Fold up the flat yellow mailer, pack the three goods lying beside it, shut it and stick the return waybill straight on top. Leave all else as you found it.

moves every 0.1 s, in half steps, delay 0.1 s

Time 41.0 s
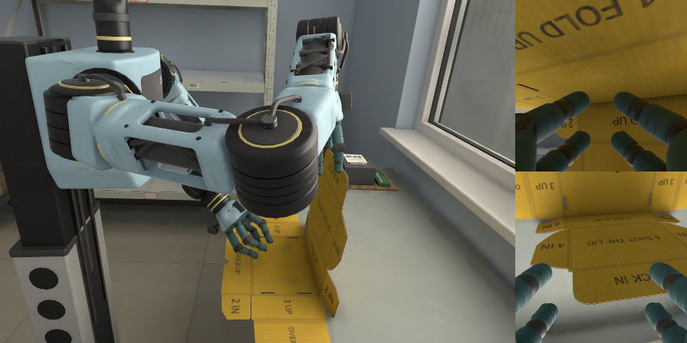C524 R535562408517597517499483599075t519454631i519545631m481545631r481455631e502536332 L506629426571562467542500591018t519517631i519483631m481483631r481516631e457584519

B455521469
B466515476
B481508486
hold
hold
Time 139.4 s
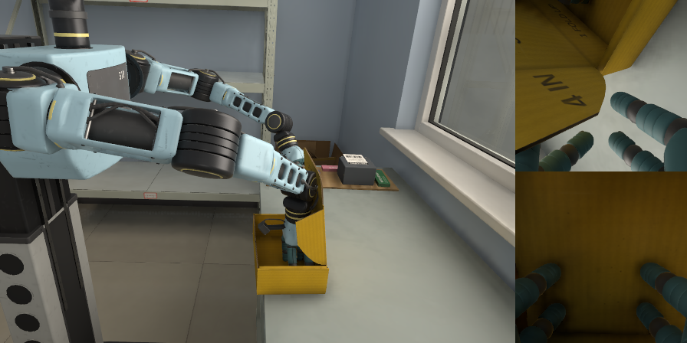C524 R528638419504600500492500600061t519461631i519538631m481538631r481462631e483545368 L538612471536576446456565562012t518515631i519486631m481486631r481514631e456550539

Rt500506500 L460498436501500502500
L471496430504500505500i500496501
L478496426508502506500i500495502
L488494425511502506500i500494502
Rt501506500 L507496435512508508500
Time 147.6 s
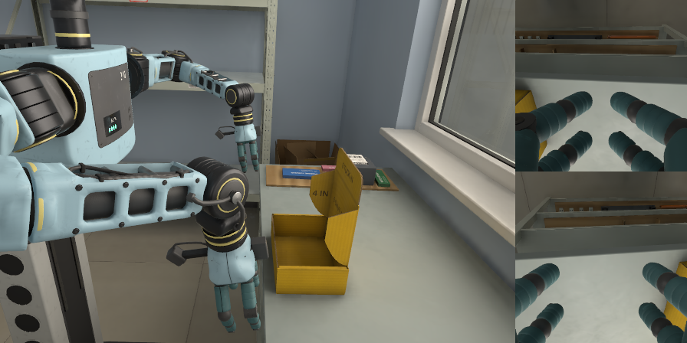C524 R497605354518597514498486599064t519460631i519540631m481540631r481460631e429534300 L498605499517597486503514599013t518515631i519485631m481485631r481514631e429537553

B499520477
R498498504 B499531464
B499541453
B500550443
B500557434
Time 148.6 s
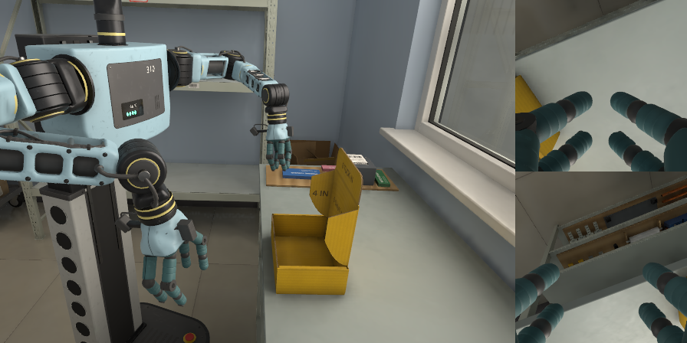C524 R469605368522597507535486593064t519460631i519540631m481540631r481460631e389534340 L524605502511597481540514591013t518515631i519485631m481485631r481514631e476537577

B501562427
B501556434
B500549442
B500541452
B499531463
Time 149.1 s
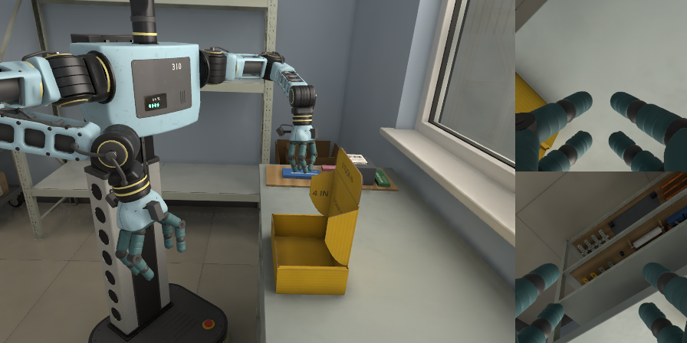C524 R456605382523597501556486582064t519460631i519540631m481540631r481460631e370534375 L541605500506597478560514579013t518515631i519485631m481485631r481514631e513537583

B500521476
B499510488
hold
hold
hold
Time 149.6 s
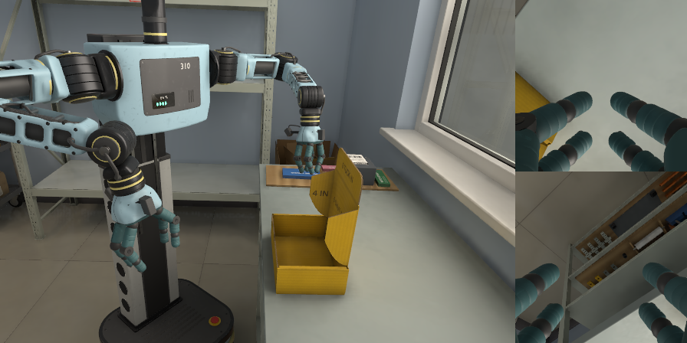C524 R453605386523597500561486578064t519460631i519540631m481540631r481460631e365534388 L544605498505597478565514575013t518515631i519485631m481485631r481514631e525537583

hold
hold
hold
hold
hold
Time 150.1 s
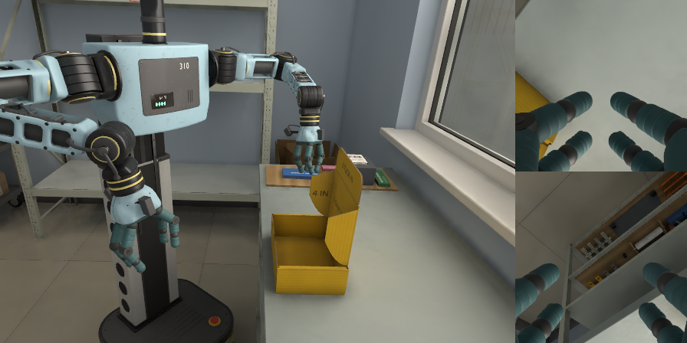C524 R453605386523597500561486578064t519460631i519540631m481540631r481460631e365534387 L544605498505597478565514575013t518515631i519485631m481485631r481514631e525537583

L501508544504488502500t500510500i500490500m500491500r500510500
L505518588507476505500t500522500i500478500m500479500r500522500
L507526624511466506500t500531500i500468500m500468500r500532500
L506528635511464506500t500529500i500469500m500469500r500531500
L508528634511464506500
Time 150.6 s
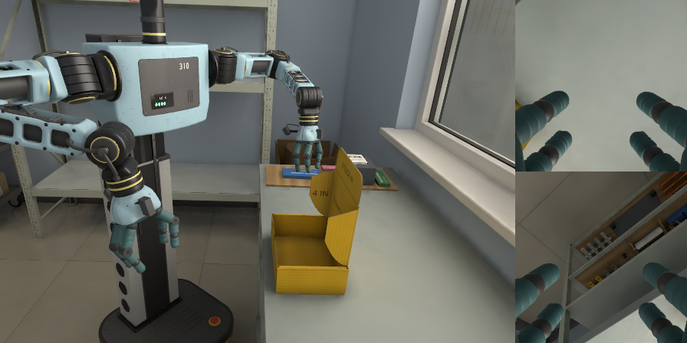C524 R452605386523597500561486578064t519460631i519540631m481540631r481460631e365534387 L545608512505598482554512583062t518540632i519462632m481462632r481538632e519536590

L508530634511464506500i500489499
L509530632514464507500
L508530634514464507500e435490535
L508528634514464507500e438492530
L508528634514462507500e443494526
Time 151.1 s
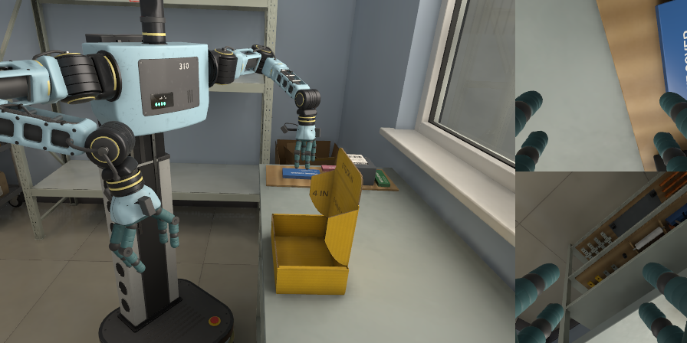C524 R452605386523597500561486578064t519460631i519540631m481540631r481460631e365534387 L547615540503600492530507595091t518553631i519446631m481447631r481553631e503533601

L508528634514462507500
L509526625511466506500
L507518590508476503500
L502508548
hold
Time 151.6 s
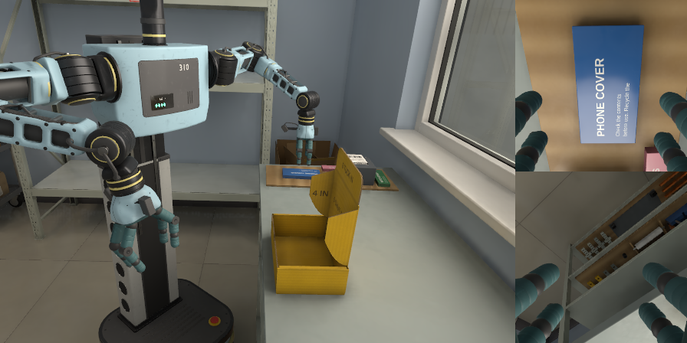C524 R453605386523597500561486578064t519460631i519540631m481540631r481460631e365535387 L549620563500600499508501600091t518553631i519446631m481446631r481553631e493531605

hold
hold
hold
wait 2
L497498503
hold
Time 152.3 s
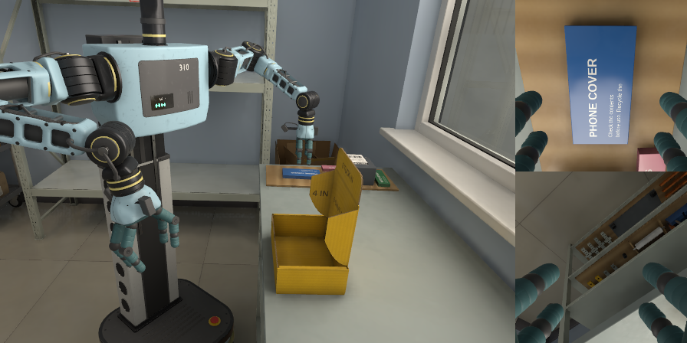C524 R453605386523597500561486578064t519460631i519540631m481540631r481460631e365535387 L549620565500600500506500600091t518553631i519446631m481446631r481553631e493531605

hold
hold
L497518500
L497540500500498500500
L494556500
L496558501
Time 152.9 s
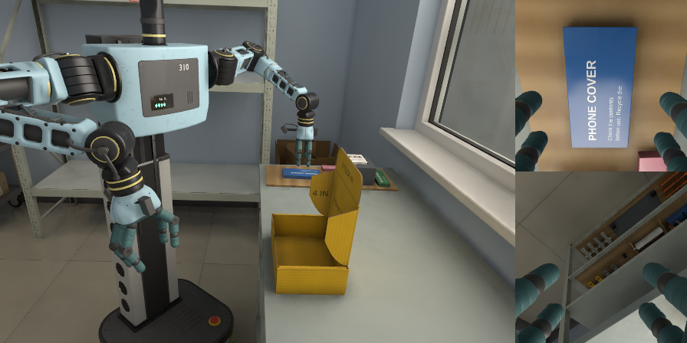C524 R452605386523597500561486578064t519460631i519540631m481540631r481460631e365535387 L549622566500600500506500600091t518553631i519446631m481446631r481553631e494531605

L496552501
L496542501
L497536500
L498530501
L498522501
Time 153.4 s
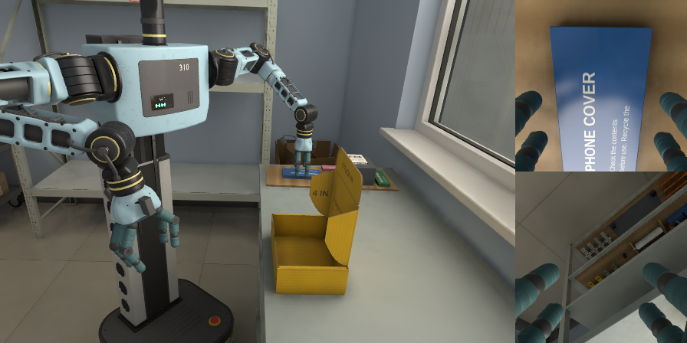C524 R453605386523597500561486578064t519460631i519540631m481540631r481460631e365535387 L548633566500600500505500600091t518553631i519446631m481446631r481553631e500532603

L498510501
hold
hold
Lt500495500i500506500m500505500r500494500
Lt500489500i500512500m500511500r500488500
Lt500489500i500512500m500511500r500488500
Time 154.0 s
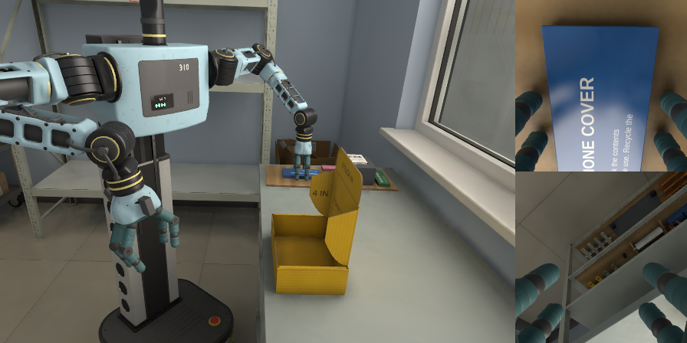C524 R453605386523597500561486578064t519460631i519540631m481540631r481460631e365535387 L548636566500600500505500600089t518552631i519447631m481447631r481552631e501533602

Lt500490500i500511500m500511500r500490500
Lt500499500i500503500m500502500r500497500
Lt500497500i500509500m500507500r500492500
Lt500493500i500514500m500513500r500487500
hold
hold
Lm500511500
Li500512500
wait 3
L497482500
L497460500e474500512
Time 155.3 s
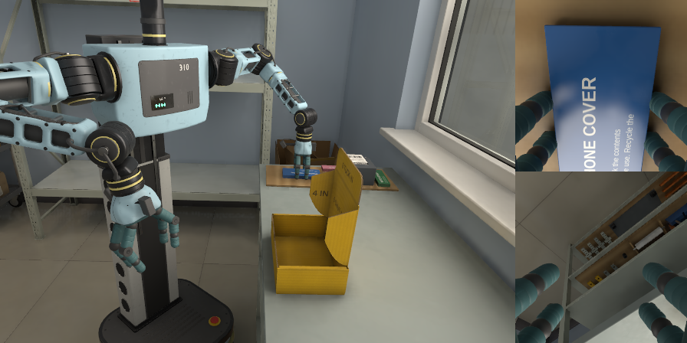C524 R453605386523597500561486578064t519460631i519540631m481540631r481460631e365535387 L548636566500600500505500600070t518543631i519457631m481457631r481543631e501533602

L496428493500502500500e459494517
L490410479500510500500
L477420438500530500500
L462444393500554500500
L450468358501570502500
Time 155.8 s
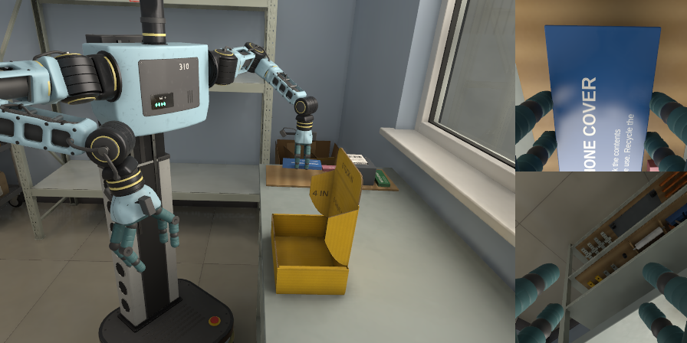C524 R452605386523597500561486578064t519460631i519540631m481540631r481460631e365534387 L547623562500600500511500599070t518543631i519457631m481457632r481543631e495531604

L444480342501578502500
L443484340498580501500
L441486339498580501500
L441484342498578501500
L441484342498578501500e615534394
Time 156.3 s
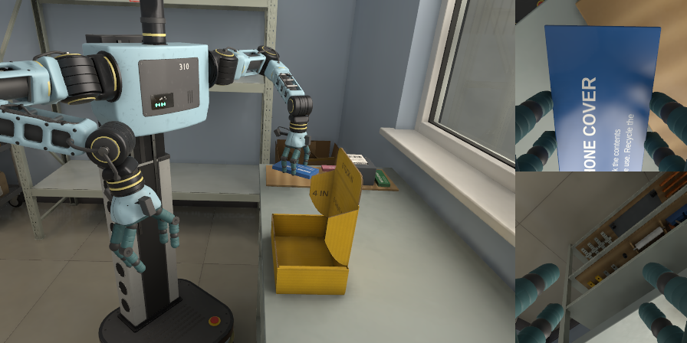C524 R453605386523597500561486578064t519460631i519540631m481540631r481460631e365534387 L537618531500600501560499580070t518543631i519457631m481457632r481543631e511535596

L443484340497578500500
L444484339497580500500
L443484340497578500500
L445486349498574501500
L459488392498552501500
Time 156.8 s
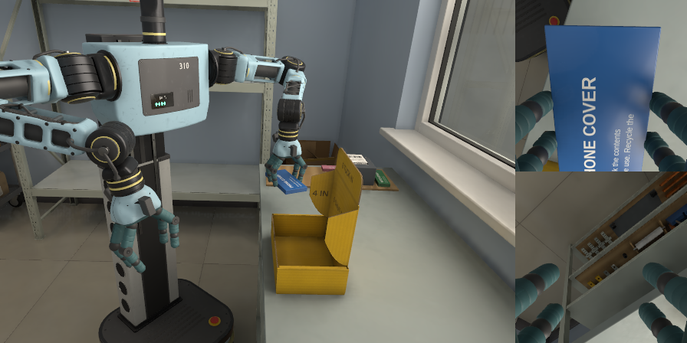C524 R453605386523597500561486578064t519460631i519540631m481540631r481460631e365534387 L526615500500600501592499540070t518543631i519457631m481457632r481543631e533541570

L477494443498528501500
hold
hold
hold
hold
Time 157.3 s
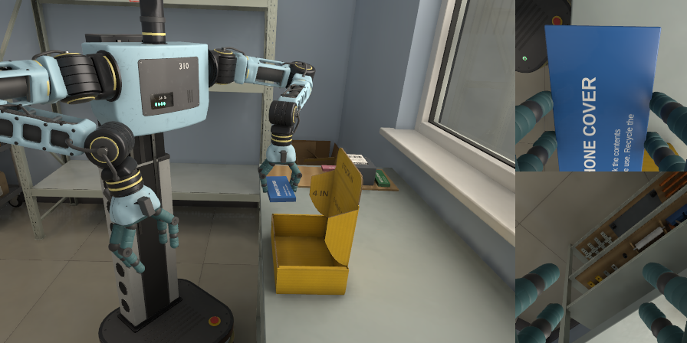C524 R452605386523597500561486578064t519460631i519540631m481540631r481460631e365534387 L520614483500600501599500512070t518543631i519457631m481457632r481543631e538543555

hold
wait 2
L500500503
hold
hold
L502500451500504500500
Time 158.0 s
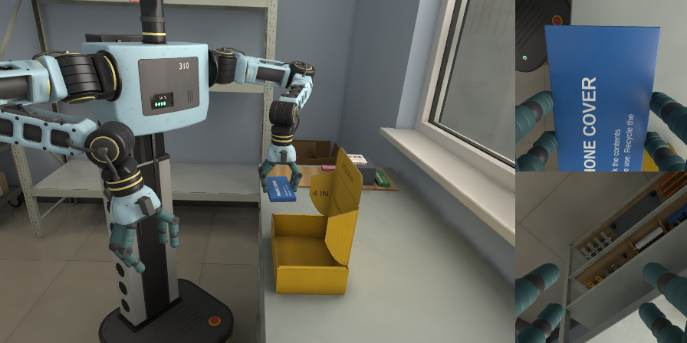C524 R452605386523597500561486578064t519460631i519540631m481540631r481460631e365534387 L520614483500600500599500512070t518543631i519457631m481457632r481543631e538543556

L503502400500508500500
L501504356500512500500e510512353
L501504343499512498500e496512344
L501504340499512498500e483506347
L505502344497510500500
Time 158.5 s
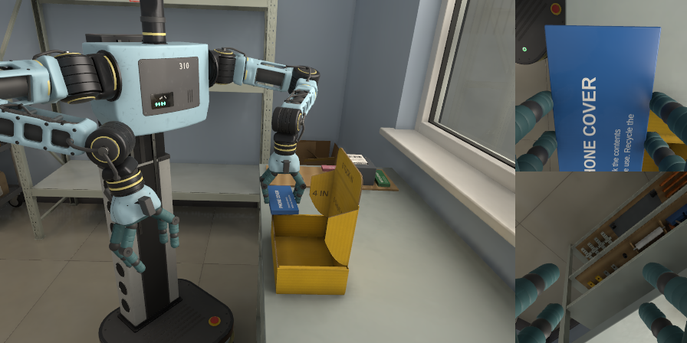C524 R453605385523597500561486578064t519460631i519540631m481540631r481460631e365534387 L521615464499600501600500506070t518543631i519457631m481457632r481543631e540545536

L522504361497508500500
L542508381496506498500
L560518408
L566530429
L553552457
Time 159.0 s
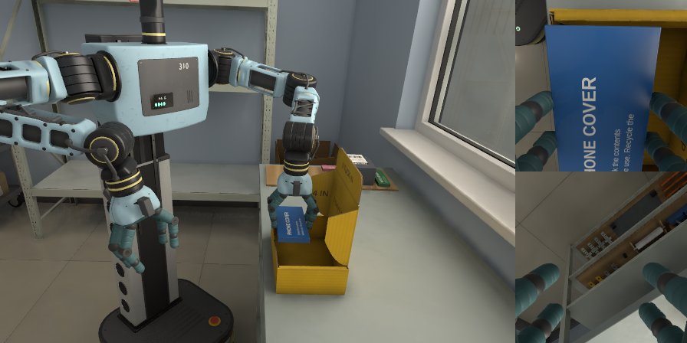C524 R452605385523597500561486578064t519460631i519540631m481540631r481460631e365534387 L527617435499600501600501501070t518543631i519457631m481457632r481543631e533547510

L533574480
L514586495
L506584500
L503568503
L500552503
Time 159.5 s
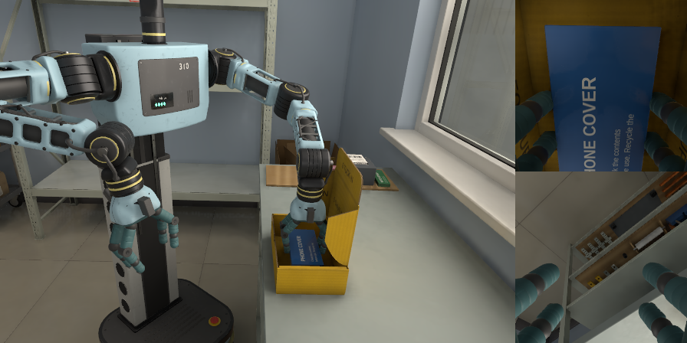C524 R452605386523597500561486578064t519460631i519540631m481540631r481460631e365534387 L534631429500600501600500501070t518543631i519457631m481457632r481543631e526555503

L501530504
hold
hold
hold
Lt500496500i500506500m500505500r500494500
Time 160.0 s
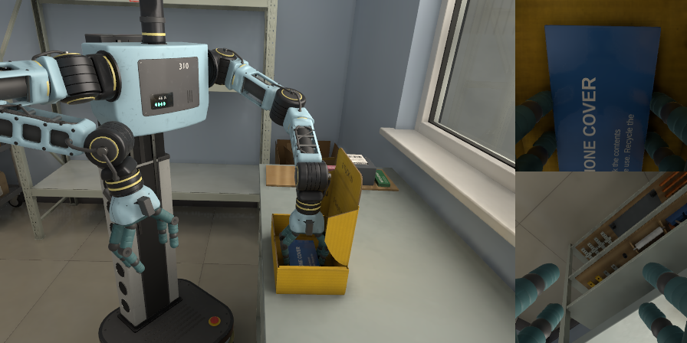C524 R452605385523597500561486578064t519460631i519540631m481540631r481460631e365534387 L534638429500600500600500500071t519543631i519456632m481456631r481543631e524558501

Lt501500500i500500501m500499500r500499500
Lt500502500i500498500m500498500r500502500
Lt500504500i500496500m500496500r500504500
hold
Lm500498500
Lt500502500r500502500
Lr500502500
Li500499500
Lm500499500
L500488503e503488497
L500470503
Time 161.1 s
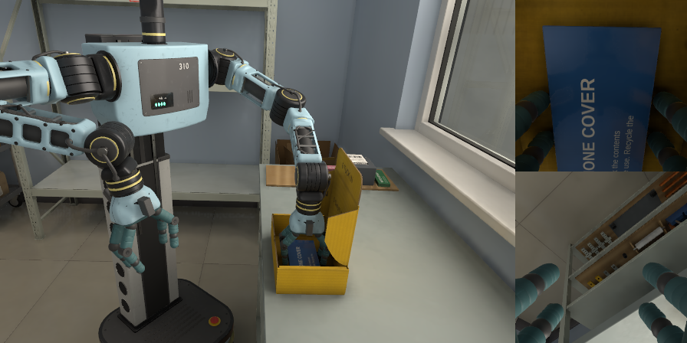C524 R452605385523597500561486578064t519460631i519540631m481540631r481460631e365534387 L534638429500600500600500501080t519548631i519452632m481452631r481548631e524558502

L497440503
L494408502
L479396516
L452402536
L433424569e544462565
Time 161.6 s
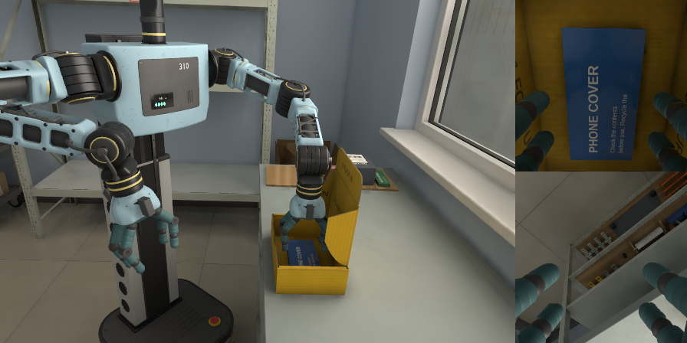C524 R452605385523597500561486578064t519460631i519540631m481540631r481460631e365534387 L533625429501600500600499501080t519548631i519452632m481452632r481548631e528551504

L425446600501498502500e545470585
L437464632501494502500e545478609
L458480656503492503500e541482632
L481486670503488503500
L499492676503482503500
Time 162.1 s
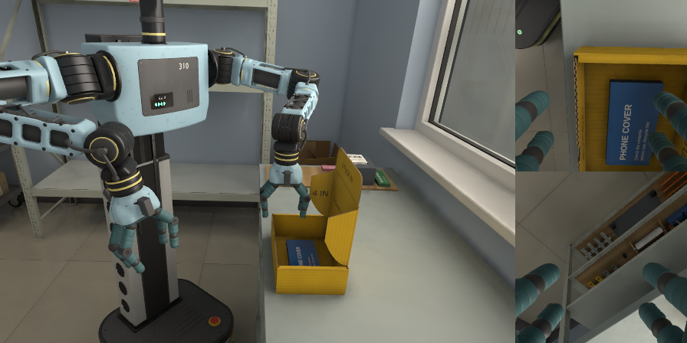C524 R452605385523597500561486578064t519460631i519540631m481540631r481460631e365534387 L520614450501600499600499503080t519548631i519452632m481452632r481548631e538545524

L520494671503474503500
L543498662504462502500
L562500653504452502500
L572502647503448500500
L577502646501446502500
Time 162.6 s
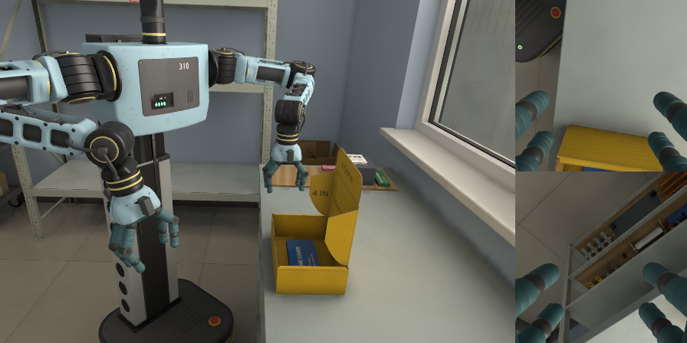C524 R452605386523597500561486578064t519460631i519540631m481540631r481460631e365534387 L525612484500600499597500523080t519548631i519452632m481452632r481548631e538542558

L577502646501446502500
L576502648503444500500
L577502646502444499500
L577502646502444499500
L577502646502446499500
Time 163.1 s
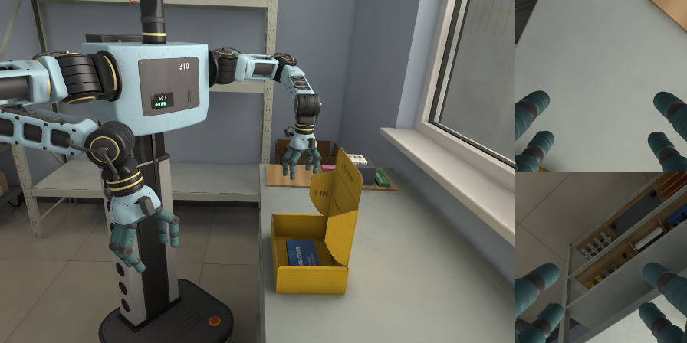C524 R452605386523597500561486578064t519460631i519540631m481540631r481460631e365534387 L541613514500600499581501559080t519548631i519452632m481452632r481548631e523538586

L575500644503446500500
L577500643502446499500e443490544
L577500643502446499500e452494534
L575500644502444499500e463500527
L575500644502444499500
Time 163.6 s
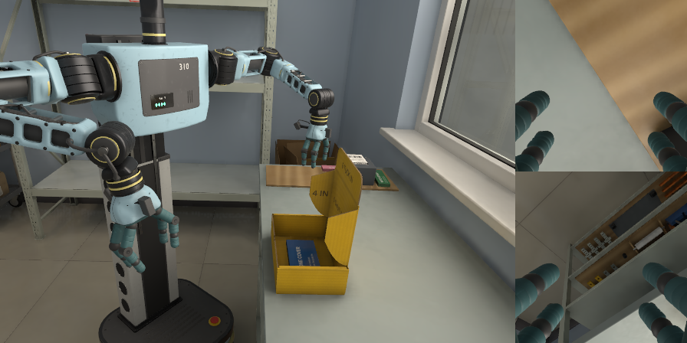C524 R452605386523597500561486578064t519460631i519540631m481540631r481460631e365534387 L558613543500600499552501585080t519548631i519452632m481452632r481548631e509534598

L575500644502444499500
L577502643502446499500
L577500643502446499500
L563500618502456499500
L538498573502472499500
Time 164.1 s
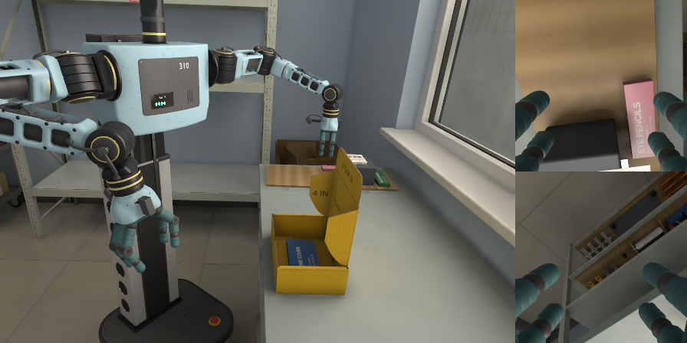C524 R453605386523597500561486578064t519460631i519540631m481540631r481460631e365534387 L574614573499600499515501599080t519548631i519452632m481452632r481548631e506534599

L515500532
hold
hold
L499498498
L499502498t500495500i500504500m500505500r500495500
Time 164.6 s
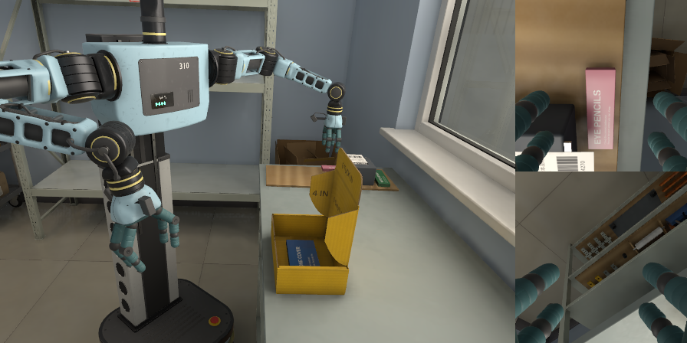C524 R453605386523597500561486578064t519460631i519540631m481540631r481460631e365534387 L579614583500600500502500600080t519548631i519452632m481452632r481548631e508534598

L499524498502500499500t500489500i500510500m500511500r500489500
L497548500t500489500i500510500r500489500
L497566500502498496500t500500499i500501500m500501500r500499500
L499570498t500496499i500507499m500507499r500492499
L497568500t500499500i500501500m500501500r500499500
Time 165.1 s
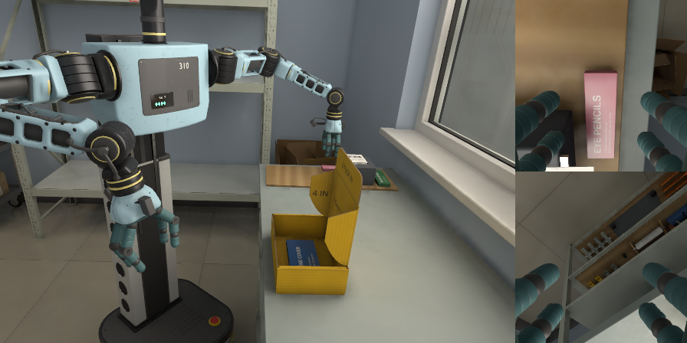C524 R453605386523597500561486578064t519460631i519540631m481540631r481460631e365534387 L579620583500600500502500600063t519539631i519460632m481461632r481539631e510535597

L499564498500498497500t500494500i500506499m500507499r500493499
L497552500t500499500i500501500m500501500r500499500
L500540500500500497500t500496500i500506500m500506500r500494500
L500532500t500501500i500501500m500499500r500501500
L500528500t500501500
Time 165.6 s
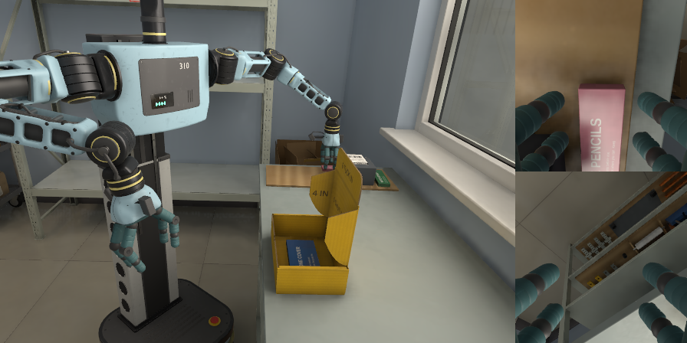C524 R453605386523597500561486578064t519460631i519540631m481540631r481460631e365534387 L579633583502600501501499600055t519535631i519464631m481465631r481534631e514537594

Lt500501500i500498500
hold
L497502503
hold
hold
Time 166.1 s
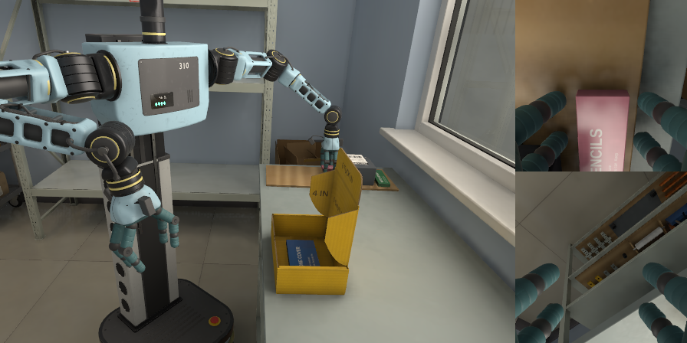C524 R452605386523597500561486578064t519460631i519540631m481540631r481460631e365534387 L579636582503600500501500600055t519536631i519465631m481464631r481535631e516537592

L498502501t500488500i500512500m500512500r500488500
hold
Lt500488500m500512500r500488500
Lt500500499i500512500m500505500r500495500
Lt500497499i500503499m500503499r500497499
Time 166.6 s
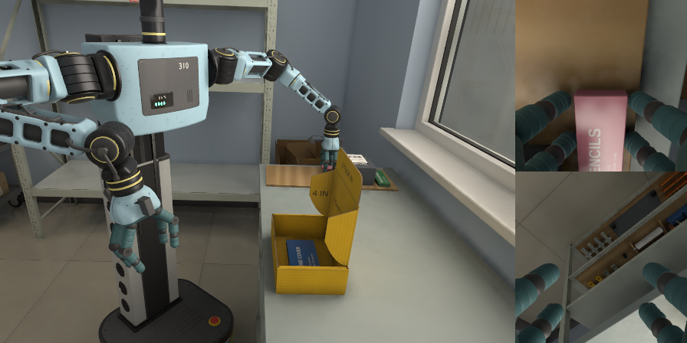C524 R452605386523597500561486578064t519460631i519540631m481540631r481460631e365534387 L579636583502600500501500600042t519528632i519470631m481473631r481526631e516538592

Lt500494498i500507498m500509497r500492497
Lt500491498i500512497m500514496r500487496
Lr500487496
Lm500514496
hold
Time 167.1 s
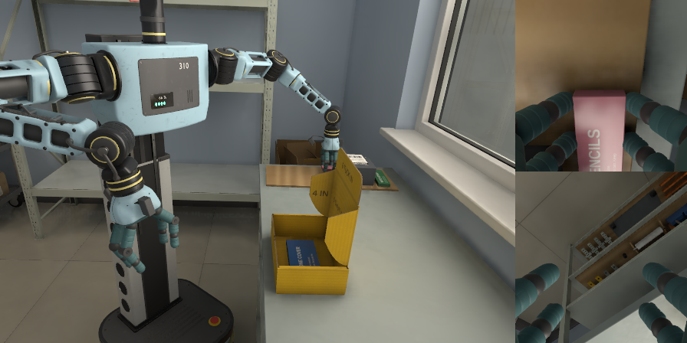C524 R452605386523597500561486578064t519460631i519540631m481540631r481460631e365534387 L579636582502600500501500600036t519524630i519473630m481474631r481525630e516538592

Lt500495499r500488497
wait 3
L489486502
L474472504
L443460505e440480547
L411456501e417480557
L385448487
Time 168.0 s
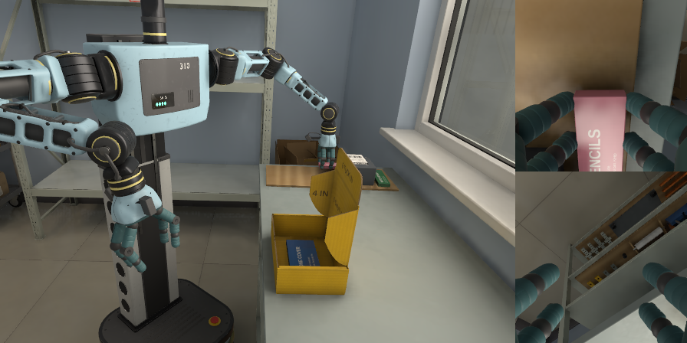C524 R453605386523597500561486578064t519460631i519540631m481540631r481460631e365534387 L574633583503600501501499600035t519525630i519473630m481474631r481525630e512536596

L372442466500504500500
L380444429500518500500
L394452394500534503500
L416466361500552503500e491492502
L430478344500564503500
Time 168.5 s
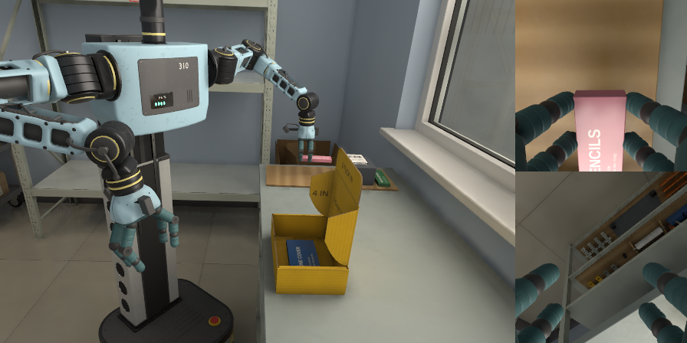C524 R452605386523597500561486578064t519460631i519540631m481540631r481460631e366534387 L550622571504600501513498599035t519525630i519473630m481474631r481525630e493529605

L440484334498572501500
L442486330498576501500
L442488330497576503500
L442488330500576503500
L441488332500574503500
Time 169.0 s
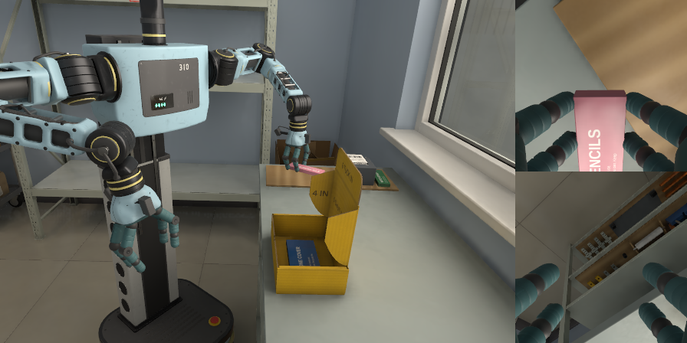C524 R453605386523597500561486578064t519460631i519540631m481540631r481460631e365534387 L538619536503600500560498580035t519525630i519473630m481474631r481525630e504532600

L441486332498574501500e619546396
L442486333498574501500e615540376
L443486332497574500500
L445486333498574501500
L447486342498570501500
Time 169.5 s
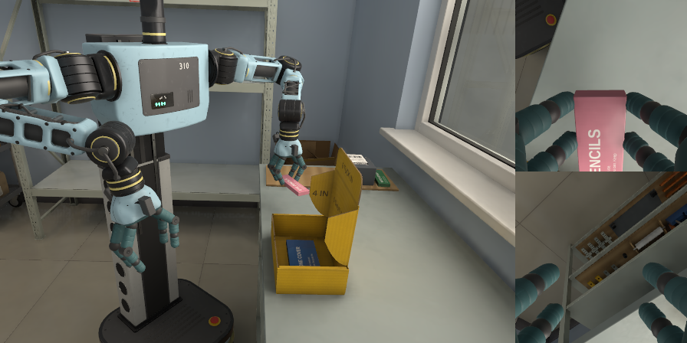C524 R453605386523597500561486578064t519460631i519540631m481540631r481460631e365534387 L527616501501600499593499538035t519525630i519473630m481474631r481525630e528541578

L459490387498550501500
hold
hold
L498498501497502500500
hold
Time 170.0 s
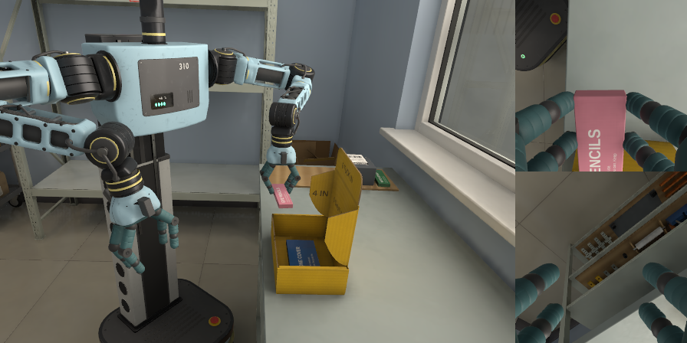C524 R452605385523597500561486578064t519460631i519540631m481540631r481460631e365534387 L520615483501600499599499511035t519525630i519473630m481474631r481525630e538545556

hold
L502502453498504501500
L501504406498506501500
L501504367500510500500
L500506354500510500500e501510353
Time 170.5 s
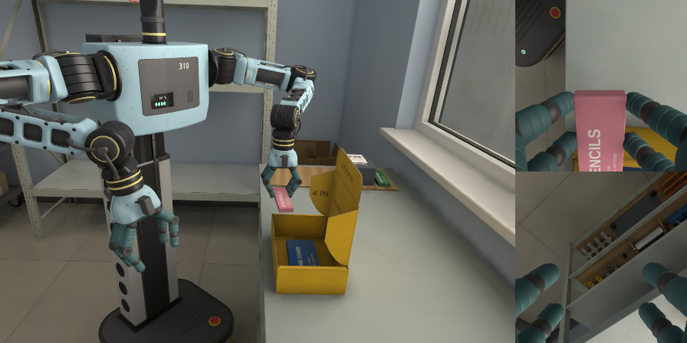C524 R452605386523597500561486578064t519460631i519540631m481540631r481460631e365534387 L521615474500600498600500509035t519525630i519473630m481474631r481525630e539546551

L501504353499510498500
L503504357497510500500
L519506372
L536508389497506500500
L557514410
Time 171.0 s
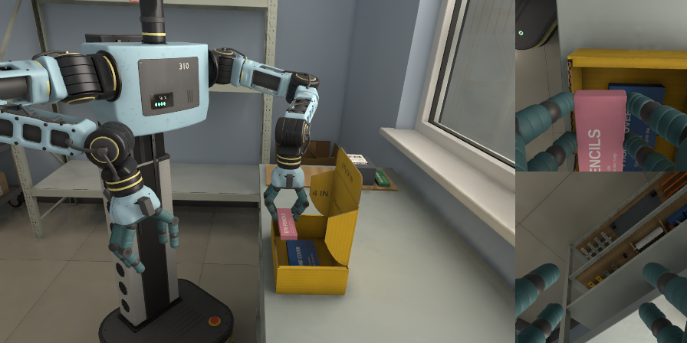C524 R452605385523597500561486578064t519460631i519540631m481540631r481460631e365534387 L523617444499600499600501502035t519525630i519473630m481474631r481525630e537548521

L566520429
L554542455
L534564478497500497500
L516576494
L507574502
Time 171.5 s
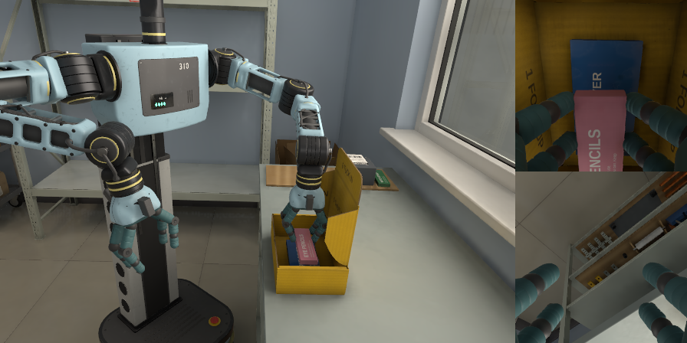C524 R452605385523597500561486578064t519460631i519540631m481540631r481460631e365534387 L533625432499600499600501501035t519525630i519474630m481474631r481525630e530552508

L504560505
L503544503
L500526503
hold
hold
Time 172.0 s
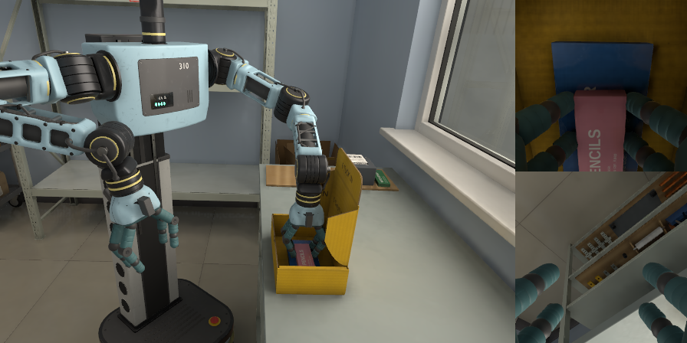C524 R452605386523597500561486578064t519460631i519540631m481540631r481460631e365534387 L534635432500600498600500501035t519525630i519474630m481474631r481525630e527557506

hold
L501500502
hold
hold
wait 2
L500498503
